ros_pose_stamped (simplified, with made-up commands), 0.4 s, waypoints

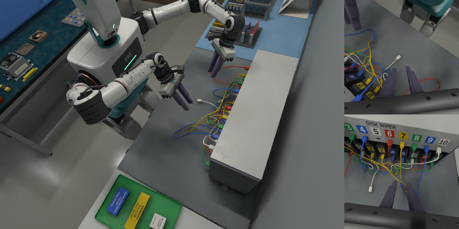R 453 -37 200, 48 1 -88, 0 -100 -1, 30. L 476 192 189, -24 -25 -94, -73 68 0, 30. Base. Camera 712 -481 968, -33 41 -85, 88 46 -13
right_pose: {position: {x: 0.4527, y: -0.0375, z: 0.2005}, orientation: {x: -0.968, y: -0.001, z: -0.249, w: 0.003}}
right_gripper: {position: 0.0302}
left_pose: {position: {x: 0.4762, y: 0.1924, z: 0.1895}, orientation: {x: 0.391, y: -0.903, z: 0.070, w: 0.161}}
left_gripper: {position: 0.0302}
base: {forward: 0.0000, left: 0.0000, turn_left: 0.000}

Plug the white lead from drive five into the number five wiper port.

right_pose: {position: {x: 0.4340, y: -0.0694, z: 0.1962}, orientation: {x: -0.969, y: 0.001, z: -0.246, w: 0.000}}
left_pose: {position: {x: 0.4842, y: 0.1700, z: 0.1886}, orientation: {x: 0.252, y: -0.952, z: 0.046, w: 0.168}}
base: {forward: 0.0002, left: 0.0001, turn_left: 0.000}
